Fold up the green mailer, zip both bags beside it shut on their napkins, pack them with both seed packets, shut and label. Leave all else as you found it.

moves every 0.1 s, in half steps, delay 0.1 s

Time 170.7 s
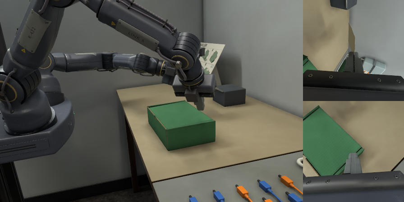C517 R535561425527581552590498456000e453470395 L542551488593530478533406508000e443535566

R494502521 L441498414e526520450
R494502521 L442498416500498500500e526512446
R496500522 L442498418e524510445
R496500522 L440498416
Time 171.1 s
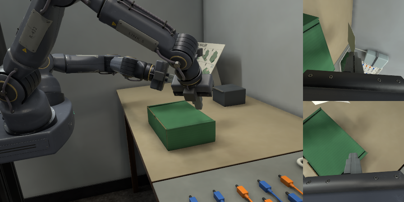C517 R534562429527581552590498457000e453470397 L529551469593530479532406508000e448538557

R496502520 L442500418500498498500
R496500522 L440498416
R496500520 L445498421
R496498511 L466498453
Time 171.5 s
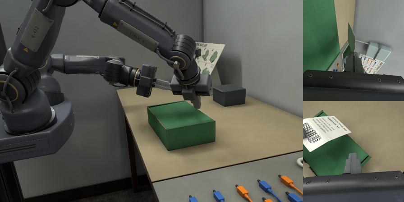C517 R534562434527581552590498457000e453470398 L517551450594529480531405508000e453538542

L486498485
hold
hold
hold
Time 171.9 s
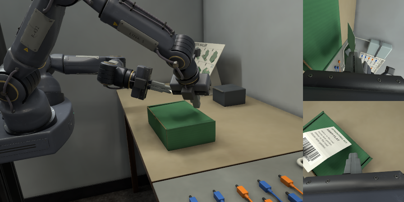C517 R533562435527581552590498456000e453469399 L514551446594529480531405508000e455538536

hold
hold
L499498504
hold
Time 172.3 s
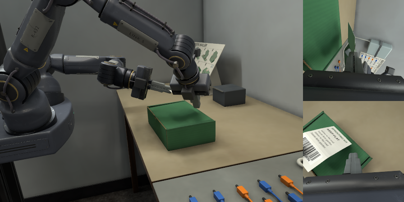C517 R533562434527581552590498456000e453469399 L514551446593529480531405508000e455538536

hold
hold
L500520500e498520502
L500540500498500500500e496532501
L496542499e496528501
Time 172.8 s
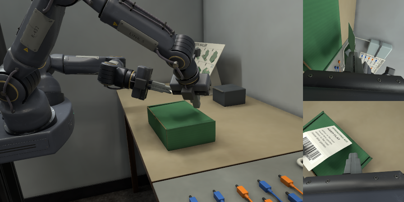C517 R533562434527581552590498456000e453470399 L515553447594529480531405507000e454539536

R497498506 L490532498e496520499
R493504525 L484528497e496520497
R487510546 L482528499e496518497
R484514556 L484528499
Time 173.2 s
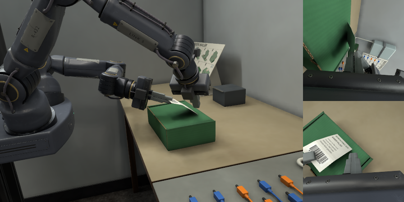C517 R533563436527581552590498456000e453469399 L513561446594529480531405508000e454545536

R486516554500500500500 L486528499e500500498
R486522552 L488530498e503490494
R487528546 L490528498e501498492
R491530527 L494516501
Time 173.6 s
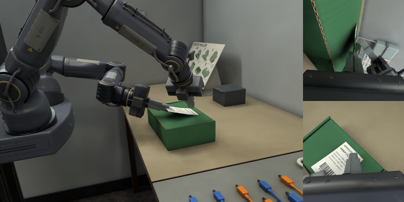C517 R530567448527581552590498456000e455470403 L510568445594529480531405508000e454545535

R496528509 L496504501
R498518502
hold
hold
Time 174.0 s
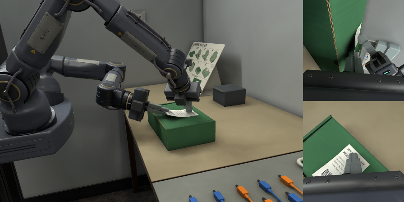C517 R530572452527581552590498457000e458472404 L510570445594529480531405508000e454546535

L498498502500500500514
hold
hold
hold
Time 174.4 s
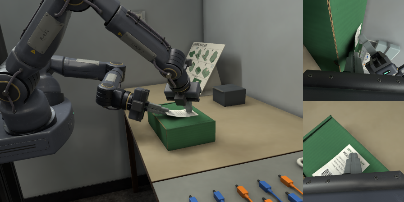C517 R530572452527581552590498456000e458472404 L510570445594529480531405508000e453546535

hold
hold
L482494497
L455482490
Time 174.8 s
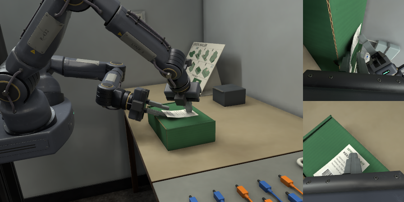C517 R530572452527581552590498456000e458472404 L510570445594529480531405508014e453546535

R496500501 L448474505
R496484501 L461470537
R478476496 L476472565
R441484487 L476470573e483490570
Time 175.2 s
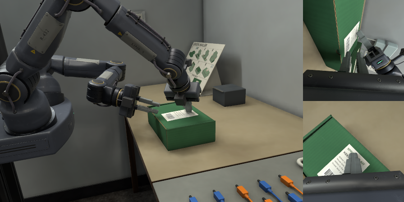C517 R530571452527581552590498457000e457472404 L501566448594529480531405508014e453544537

R436504484 L477470569
R467520492 L479470569
R492524499 L481472572
R500512502 L479472569
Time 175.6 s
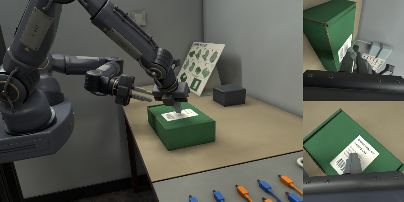C517 R520572449527581552590498456000e452468400 L496559463594529480531405508014e449540553

R498498502 L477470571e463484570
R498484502 L479472569
R480478496 L479472569
R448486486 L477472569
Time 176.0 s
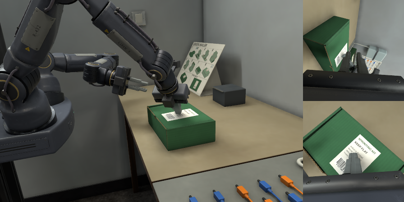C517 R520571449527581552590498457000e452467400 L492553478594529480531405508014e441536568

R442502485 L482476554
R471520493 L492488523
R494524499
L500500500
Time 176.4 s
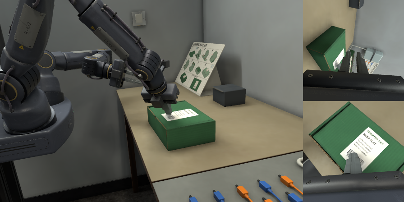C517 R511572447527581552590498456000e448465396 L489549489594529480531405508014e433531579

R496498499 Le500506498
R496484499
R498476500
hold
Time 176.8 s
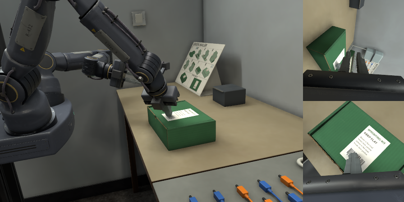C517 R511572447527581552590498456000e447465396 L489549489594529480531405508014e433532579

R498496500
hold
hold
hold
R503466486500500500540e484480507 L498498500500500500536
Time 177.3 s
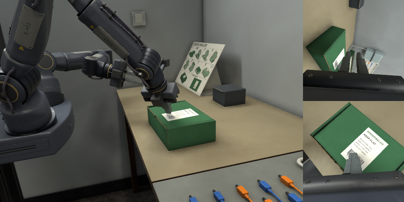C517 R511570447527581552590498457000e446464397 L489549489594529480531405508014e433532579

R506436469500500500540
R512442447500500500540
R516464426500500500540
R520472412500500500540
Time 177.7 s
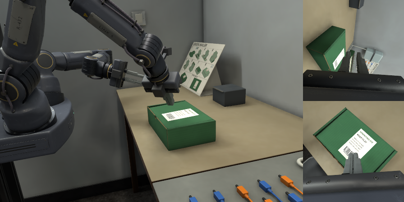C517 R513560438527581552590498456007e440460397 L489549489594529480531405508022e433531579

R520472414500500500536
R520472416
R520474414
R520474414
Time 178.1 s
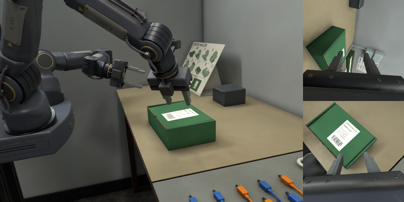C517 R518554419527581552590498456051e438460392 L489549489594529480531405508050e433531579

R516476422
R509484453
R503494486
hold
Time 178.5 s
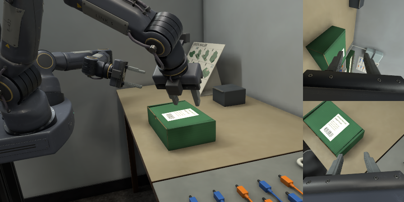C517 R521550406527581552590498456051e439462389 L489549489594529480531405508050e433531579

hold
R498498502
hold
hold
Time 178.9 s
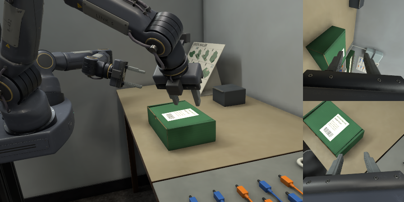C517 R521550406527581552590498456051e439463389 L489549489594529480531405508050e433531579

hold
hold
hold
hold
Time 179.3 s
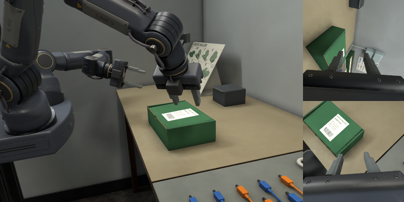C517 R521550406527581552590498456051e439463389 L489549489594529480531405508050e433531579

done
